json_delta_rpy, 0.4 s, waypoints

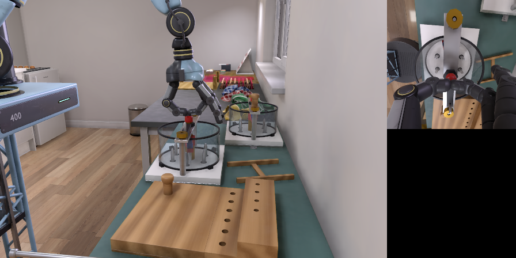R 547 220 166, 7 1 -100, 100 4 7, 0, tips 0 -13 152, 30 97 175, 0 7 154, -30 96 175. Camera 731 -689 406, -18 94 -29, 98 18 -1

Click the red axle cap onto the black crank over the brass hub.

{"arm": {"position": {"x": 2.4, "y": -0.2, "z": 7.6}, "rotation": {"roll": -0.2, "pitch": 0.2, "yaw": -0.1}, "grip": 0.10, "thumb": {"thumb_x": 0.0, "thumb_y": -7.1, "thumb_z": 6.1}, "index": {"index_x": 0.0, "index_y": 26.0, "index_z": -17.3}, "middle": {"middle_x": 0.0, "middle_y": 12.5, "middle_z": 6.6}, "ring": {"ring_x": 0.0, "ring_y": 27.4, "ring_z": -17.7}}}
